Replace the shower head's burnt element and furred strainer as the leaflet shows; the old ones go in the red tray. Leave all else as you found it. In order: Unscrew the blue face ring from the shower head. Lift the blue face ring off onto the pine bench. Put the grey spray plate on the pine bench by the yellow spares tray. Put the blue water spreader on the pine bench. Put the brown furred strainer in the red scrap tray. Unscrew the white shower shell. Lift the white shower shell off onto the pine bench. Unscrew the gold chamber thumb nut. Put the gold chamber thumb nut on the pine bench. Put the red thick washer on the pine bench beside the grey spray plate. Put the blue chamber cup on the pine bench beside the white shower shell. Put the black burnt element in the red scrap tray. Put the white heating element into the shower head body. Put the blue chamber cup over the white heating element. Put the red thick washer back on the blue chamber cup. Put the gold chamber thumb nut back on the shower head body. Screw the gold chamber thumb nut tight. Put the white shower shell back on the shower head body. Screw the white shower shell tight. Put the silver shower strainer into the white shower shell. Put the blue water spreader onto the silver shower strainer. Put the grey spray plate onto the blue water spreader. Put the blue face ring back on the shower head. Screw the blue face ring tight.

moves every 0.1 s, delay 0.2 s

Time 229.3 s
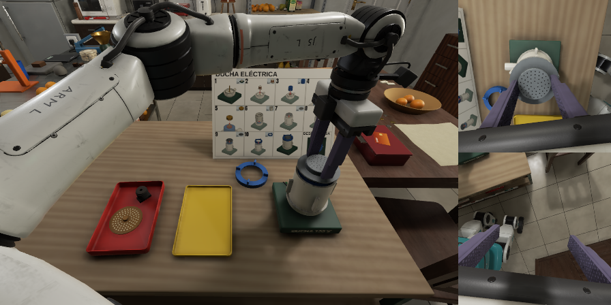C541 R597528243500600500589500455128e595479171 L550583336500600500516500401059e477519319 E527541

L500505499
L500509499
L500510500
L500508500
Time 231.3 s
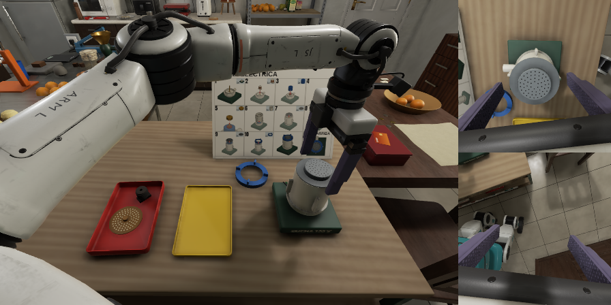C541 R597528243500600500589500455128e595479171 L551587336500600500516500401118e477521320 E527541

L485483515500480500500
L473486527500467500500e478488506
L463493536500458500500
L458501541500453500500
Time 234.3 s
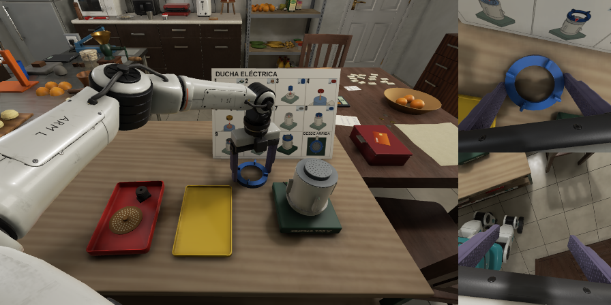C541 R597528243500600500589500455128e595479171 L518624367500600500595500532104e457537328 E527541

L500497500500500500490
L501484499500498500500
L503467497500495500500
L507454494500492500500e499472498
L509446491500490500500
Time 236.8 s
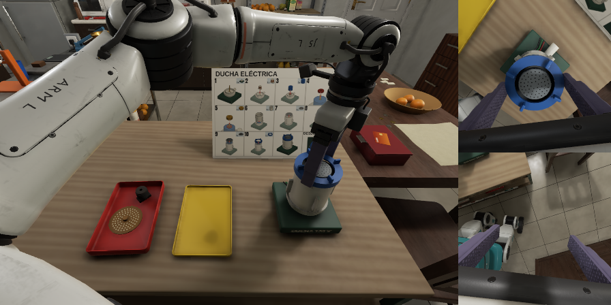C541 R597528243500600500589500455128e595479171 L551586336500600500565500576103e478515318 E527541

L500503500
L500505500500504500500
L500504500500524500500
L500502501500545500500
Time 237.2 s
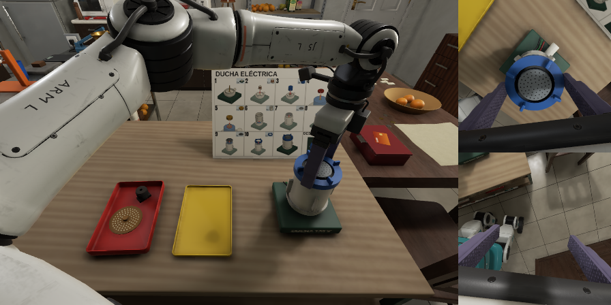C541 R597528243500600500589500455128e595479171 L551588336500600500566500576103e478515318 E527541

L500502501500554500500
L500502501500556500500
L500502501500557500500
L500502501500557500500
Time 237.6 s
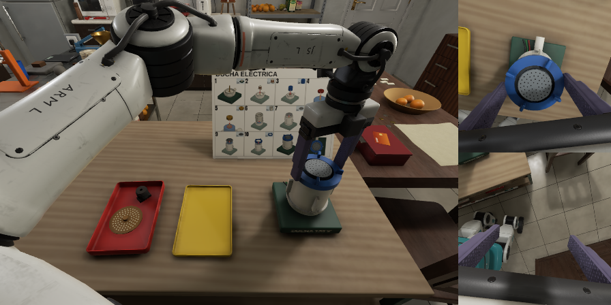C541 R597528243500600500589500455128e595479171 L551588336500600500598500520103e478518319 E527541

L500502501500557500500
L500502501500557500500
L500502501500557500500e500503501
L500502500500557500500
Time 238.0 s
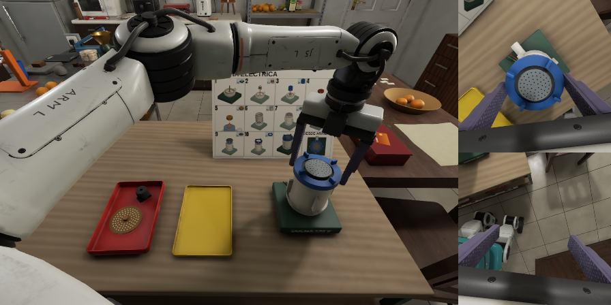C541 R597528243500600500589500455128e595479171 L551588336500600500579500439103e477520319 E527541

L500502500500557500500
L500502500500557500500
L500502500500557500500
L500502500500557500500
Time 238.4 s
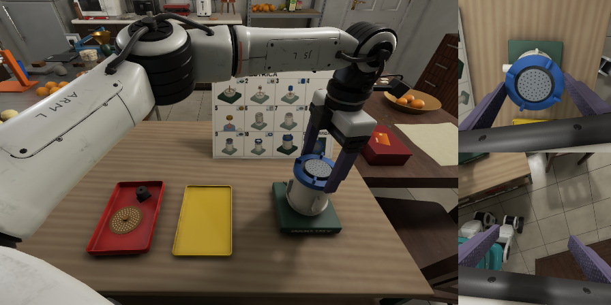C541 R597528243500600500589500455128e595479171 L551588336500600500506500400103e477521320 E527541

L500502500500556500500
L500502500500556500500
L500502500500557500500
L500502500500557500500
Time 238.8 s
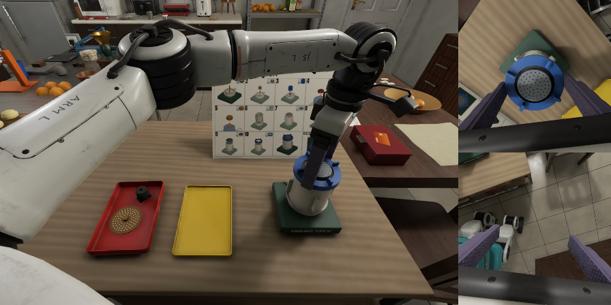C541 R597528243500600500589500455128e595479171 L551588336500600500429500429103e477523320 E527541

L500502500500557500500
L500502500500553500500
L500502500500533500500
L500502500500512500500
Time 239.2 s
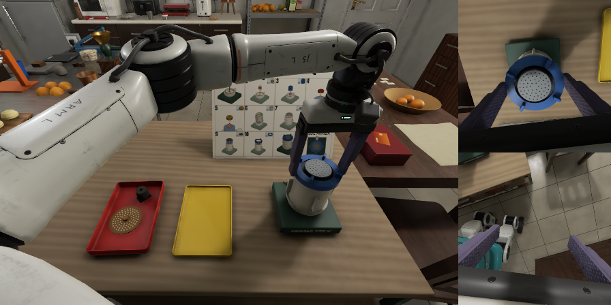C541 R597528243500600500589500455128e595479171 L551588336500600500400500507103e477525321 E527541

hold
hold
L500502500500501500515
hold
hold
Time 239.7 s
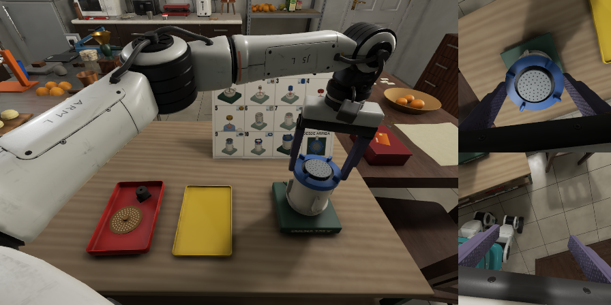C541 R597528243500600500589500455128e595479171 L551588336500600500403500526103e477525321 E527541

L500501500500500500500
L500499500500496500500
L500499500500477500500
L500499500500456500500e501494499
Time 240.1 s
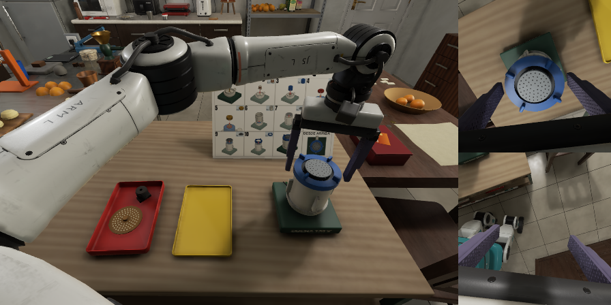C541 R597528243500600500589500455128e595479171 L551589336500600500403500525118e477525321 E527541

L500500500500446500500
L500500500500445500500
L500500500500445500500
L500500500500445500500
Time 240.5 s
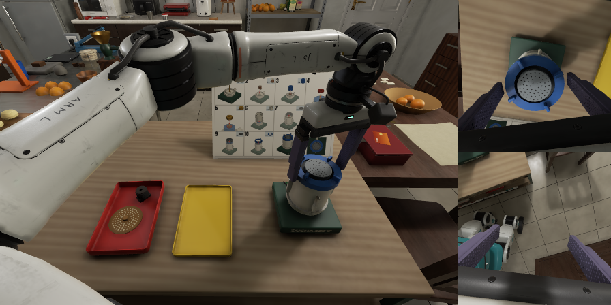C541 R597527243500600500589500455128e595479171 L551588336500600500408500461118e477524320 E527541

L500500500500445500500
L500499500500445500500
L500499500500444500500
L500500500500444500500
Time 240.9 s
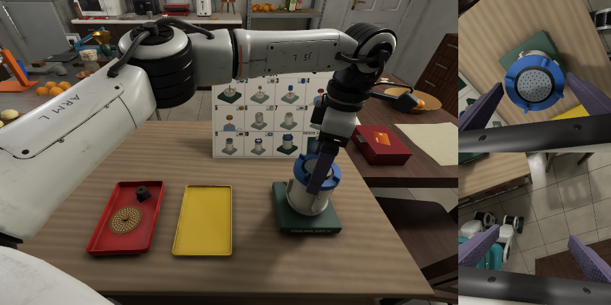C541 R597527243500600500589500455128e595479171 L551588336500600500467500406118e477523320 E527541

L500500500500445500500
L500500500500445500500e500494499
L500500500500445500500
L500500500500445500500
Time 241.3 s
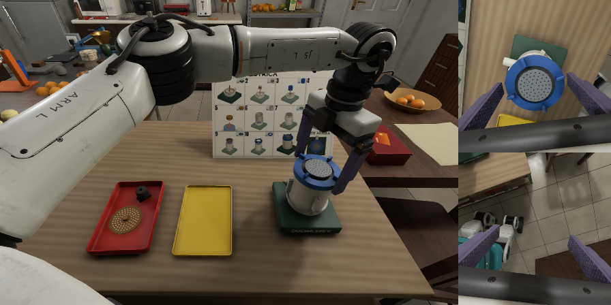C541 R597528243500600500589500455128e595479171 L551588336500600500549500413118e477521320 E527541

L500500500500445500500
L500500500500445500500
L500499500500445500500
L500499500500445500500
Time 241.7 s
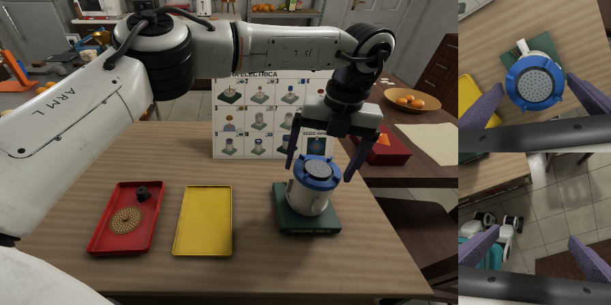C541 R597528243500600500589500455128e595479171 L551588336500600500598500478118e477519319 E527541

L500500500500445501500
L500500499500449501500e503492496
L500500500500468500500
hold
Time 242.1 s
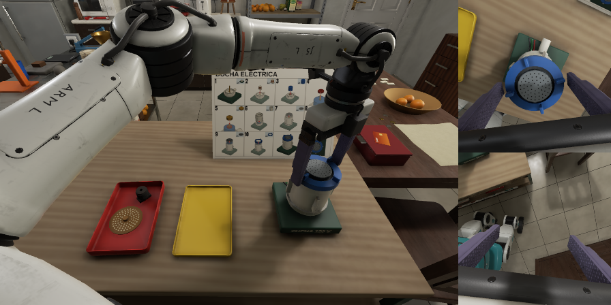C541 R597528243500600500589500455128e595479171 L551588336500600500582500558118e478517319 E527541

hold
L500500500500500500500
hold
hold
L500500500500500500460
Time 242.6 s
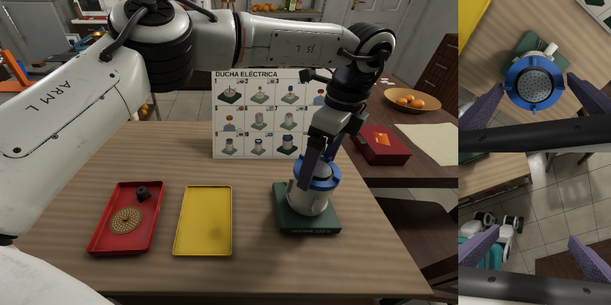C541 R597528243500600500589500455128e595479171 L551588336500600500569500572118e478516318 E527541

L500500500500500500460
L500500500500500500460
hold
L500500500500500500490
L500500500500500500490
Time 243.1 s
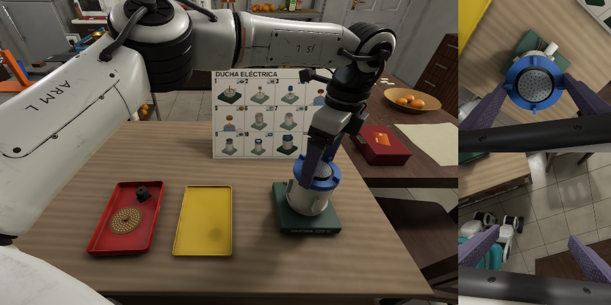C541 R597528243500600500589500455128e595479171 L551588336500600500569500572104e478516318 E527541

L500500500500504500490
L500501500500524500500
L500502500500545500500
L500502500500554500500
L500502500500556500500
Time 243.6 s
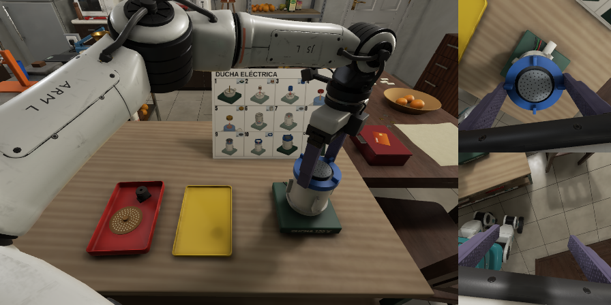C541 R597528243500600500589500455128e595479171 L551588336500600500580500561104e478516318 E527541

L500502500500557500500
L500502500500557500500
L500502500500556500500
L500502500500556500500
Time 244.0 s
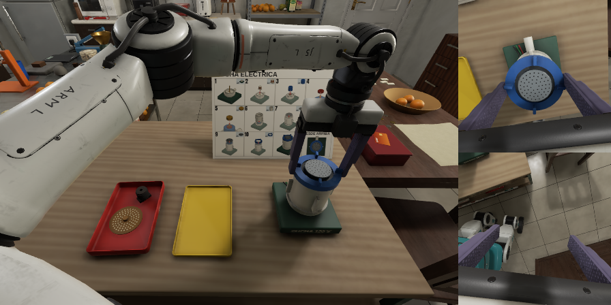C541 R597528243500600500589500455128e595479171 L551588336500600500598500481104e477519319 E527541

L500502500500556500500
L500502500500557500500
L500502500500557500500
L500502500500556500500
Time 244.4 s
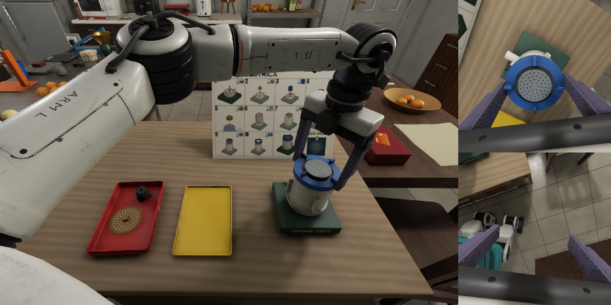C541 R597528243500600500589500455128e595479171 L551588336500600500551500414104e477521320 E527541

L500502500500556500500
L500502500500556500500
L500502501500556500500
L500502501500557500500
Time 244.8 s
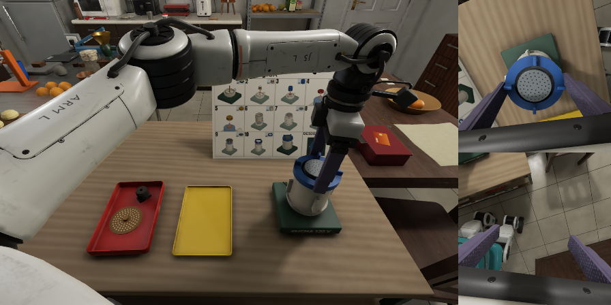C541 R597528243500600500589500455128e595479171 L551589336500600500468500405104e477523320 E527541

L500502501500557500500
L500502501500556500500
L500502501500556500500
L500502501500552500500
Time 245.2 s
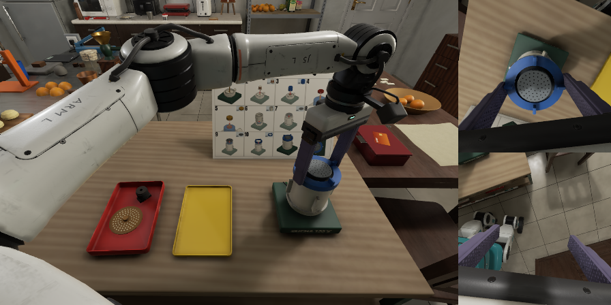C541 R597528243500600500589500455128e595479171 L551589336500600500408500462104e477525321 E527541

L500502501500533500500
hold
L500502501500502500500
hold
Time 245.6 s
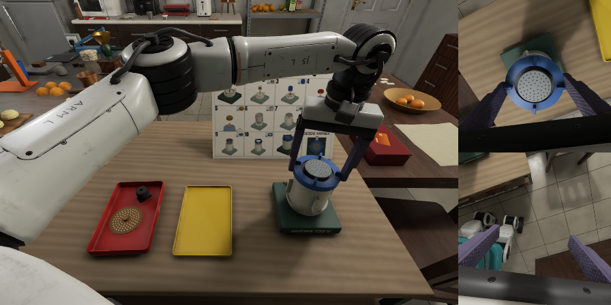C541 R597528243500600500589500455128e595479171 L551589336500600500405500530104e477526321 E527541

hold
L500502501500500500514
hold
hold
hold
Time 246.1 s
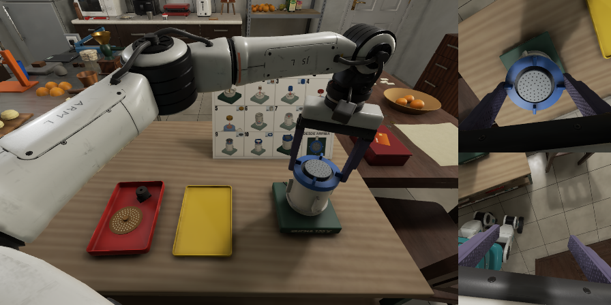C541 R597528243500600500589500455128e595479171 L551589336500600500405500532104e477526321 E527541

L500500500500496500500
L500500500500476500500e500495499
L500500500500455500500
L500499500500445500500
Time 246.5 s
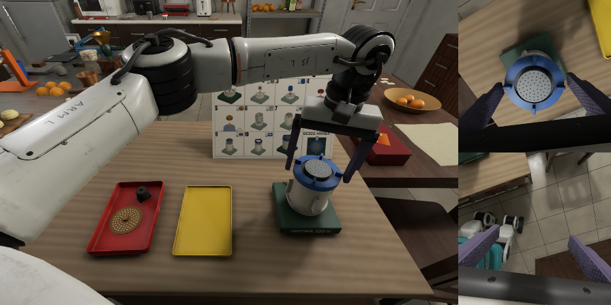C541 R597528243500600500589500455128e595479171 L551589336500600500405500530118e477526321 E527541

L500500499500444500500
L500500500500444500500
L500500500500444500500
L500499500500444500500
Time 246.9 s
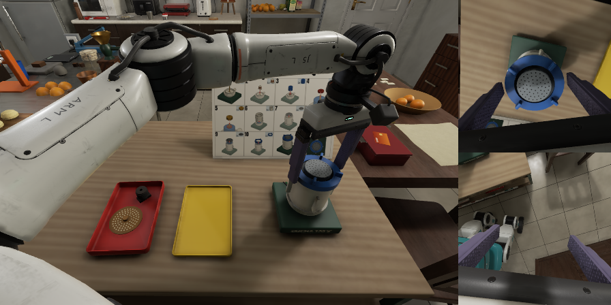C541 R597528243500600500589500455128e595479171 L551589336500600500410500456118e477524320 E527541

L501499500500444500500
L501500500500444500500
L500500500500444500500
L499500500500444500500
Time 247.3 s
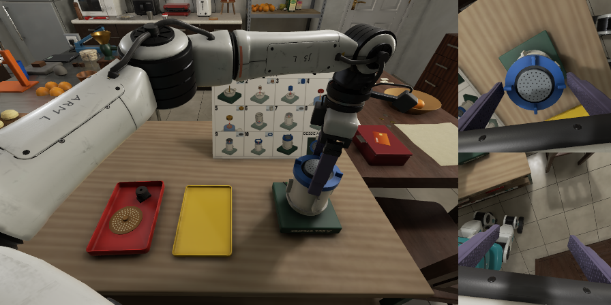C541 R597528243500600500589500455128e595479171 L551589336500600500474500403118e477523320 E527541

L499500500500444500500e499493499
L500500500500444500500
L501499500501444500500
L500500500500444500500
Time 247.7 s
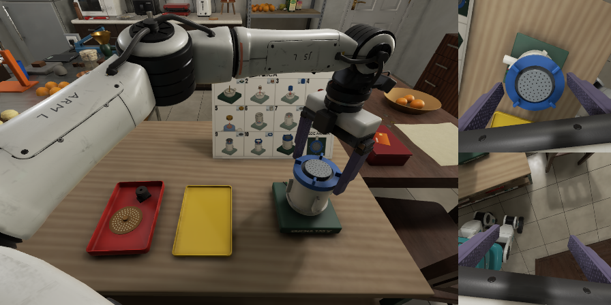C541 R597528243500600500589500455128e595479171 L550589336500600499556500417118e477521320 E527541

L500500500500444500500
L500500500500444500500
L500499499500444500500
L500499500500444500500
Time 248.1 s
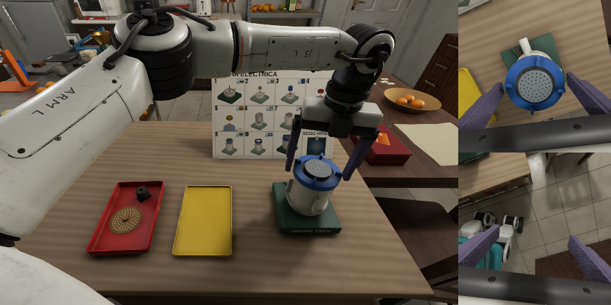C541 R597528243500600500589500455128e595479171 L550589336500600500599500488118e477519319 E527541

L500500500500448500500
L500500500500467500500
hold
hold
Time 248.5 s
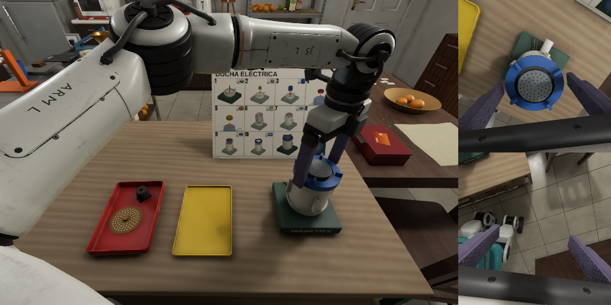C541 R597528243500600500589500455128e595479171 L551589336500600500576500565118e477517318 E527541

hold
L500500500500500500460
L500500500500500500460
L500500500500500500460
hold
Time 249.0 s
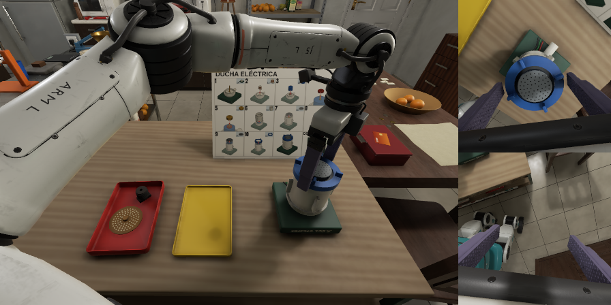C541 R597528243500600500589500455128e595479171 L551588336500600500569500572118e477516318 E527541

L500500500500500500460
L500500500500500500490
L500501500500513500490
L500502500500536500490
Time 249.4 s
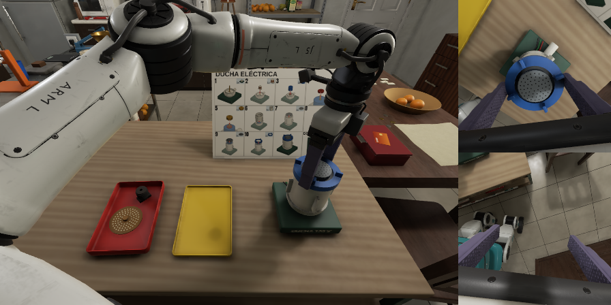C541 R597528243500600500589500455128e595479171 L550588336500600500569500572104e477516318 E527541

L500502500500551500500
L500502500500556500500
L500502500500556500500
L500502500500556500500
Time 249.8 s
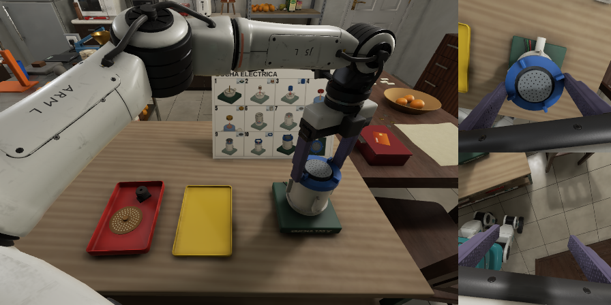C541 R597528243500600500589500455128e595479171 L551589336500600500597500524104e477518319 E527541

L500502500500557500500
L500502500500557500500
L500502500500556500500
L499502500500556500500e500502501
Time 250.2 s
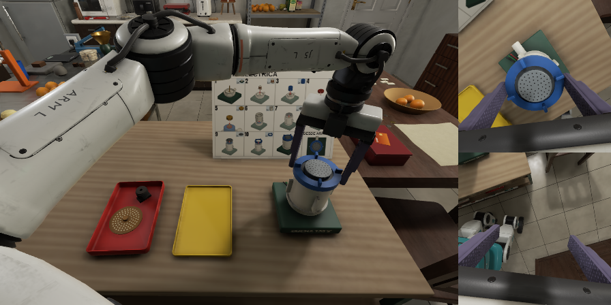C541 R597528243500600500589500455128e595479171 L551589336500600500582500443104e477520319 E527541

L499502500500557500500
L499502500500557500500
L499503500500556500500
L499504500500556500500
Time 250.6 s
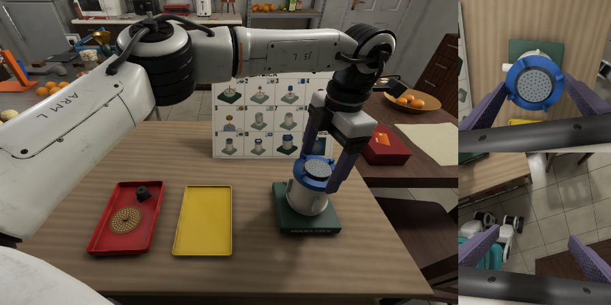C541 R597528243500600500589500455128e595479171 L551589336500600500511500401104e477521320 E527541

L499504501500557500500
L499504501500557500500
L499504501500556500500
L499504501500556500500
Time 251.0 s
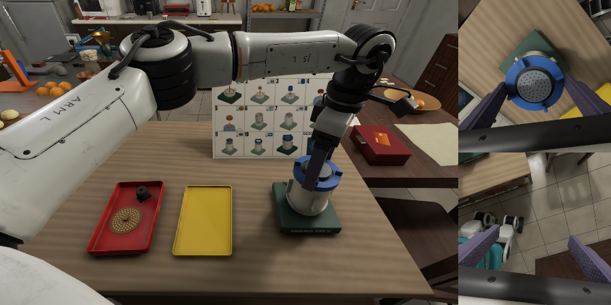C541 R597528243500600500589500455128e595479171 L551589336500600500432500427104e477523320 E527541

L500504501500557500500
L500504501500557500500
L500504501500543500500
L500504501500521500500
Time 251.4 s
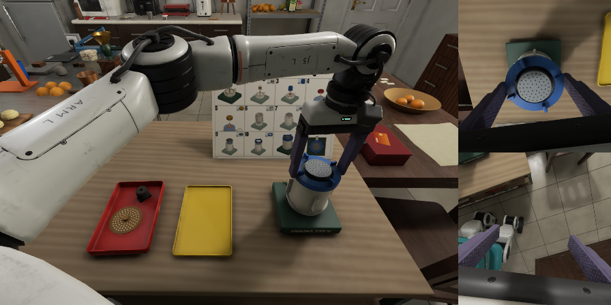C541 R597528243500600500589500455128e595479171 L551589336500600500400500503104e477525321 E527541

hold
hold
L500504501500503500524
hold
hold
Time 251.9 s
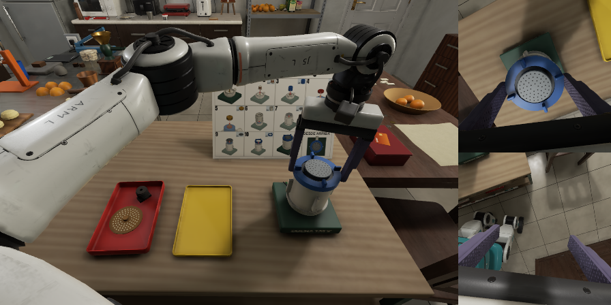C541 R597528243500600500589500455128e595479171 L551589336500600500404500529104e477526321 E527541

hold
L500497500
L500484500
L500468500
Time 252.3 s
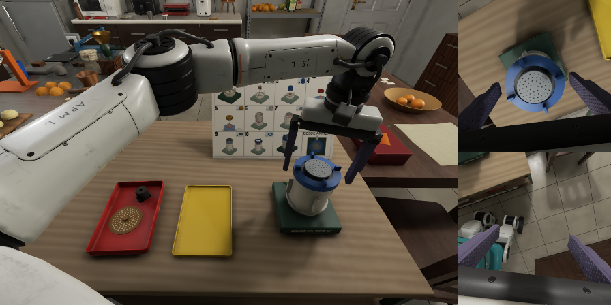C541 R597528243500600500589500455128e595479171 L551590336500600500405500531128e477526321 E527541

L500456500
L500451500
L500455500
L500465500
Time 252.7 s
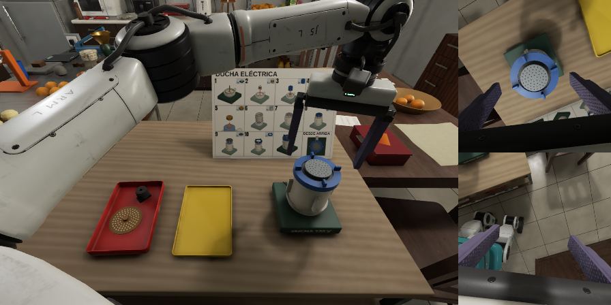C541 R597528243500600500589500455128e595479171 L551575336500600500405500531128e478520319 E527541

L500481500
hold
L500500500
hold
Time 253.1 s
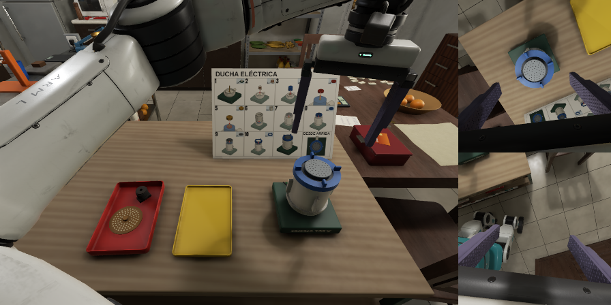C541 R597528243500600500589500455128e595479171 L550562336500600500405500531128e481513315 E527541

hold
hold
hold
hold
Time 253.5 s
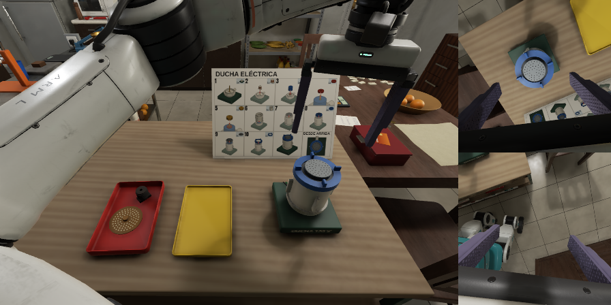C541 R597528243500600500589500455128e595479171 L551562336500600500405500531128e481513315 E527541

hold
hold
hold
hold
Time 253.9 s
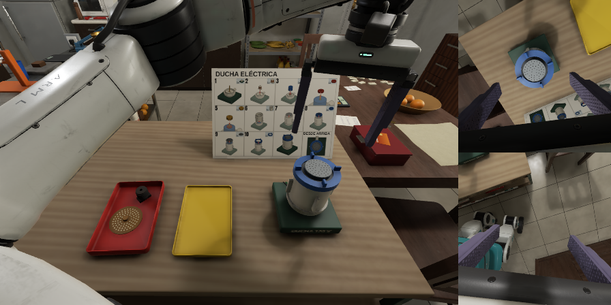C541 R597528243500600500589500455128e595479171 L551562336500600500405500531128e481513315 E527541

done
